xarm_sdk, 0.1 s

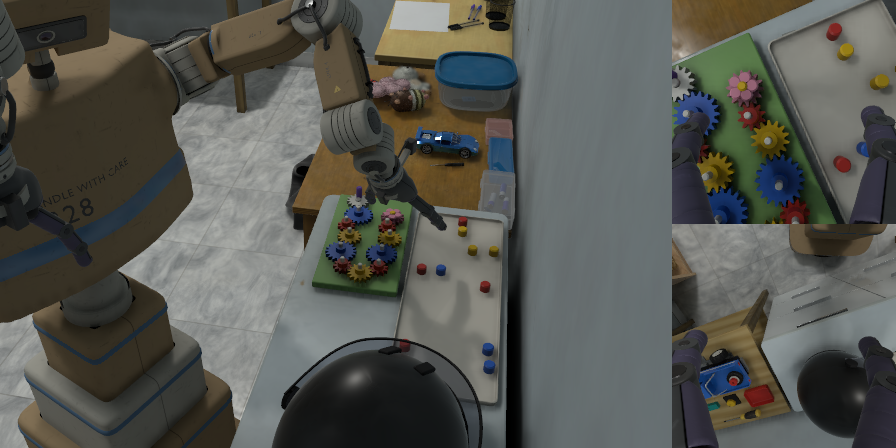R 344 -278 357, 0 0 -100, 0 100 0, 126, tips 0 -74 146, 0 74 147. L 424 407 83, -1 53 -85, 100 2 0, 126, tips 0 75 146, 0 -73 146. Base. Camera 921 -544 856, -45 66 -60, 83 56 0
right.set_servo_cartesian([343.9, -277.9, 357.0, 180.0, -0.1, 180.0])
right.set_gripper_position(850)
right.move_thumb(0.0, -74.4, 146.1)
right.move_index(0.0, 73.6, 146.7)
left.set_servo_cartesian([423.6, 407.4, 83.2, -179.7, -32.2, 90.9])
left.set_gripper_position(850)
left.move_thumb(0.0, 74.9, 146.2)
left.move_index(0.0, -73.3, 146.5)
base.move(0.0, 0.0, 0.0)

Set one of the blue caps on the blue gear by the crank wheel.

left.set_servo_cartesian([427.0, 406.5, 83.8, -179.7, -32.2, 89.4])
left.set_gripper_position(732)
left.move_thumb(0.0, 61.9, 146.2)
left.move_index(0.0, -61.3, 146.4)
base.move(0.1, -0.1, 0.0)
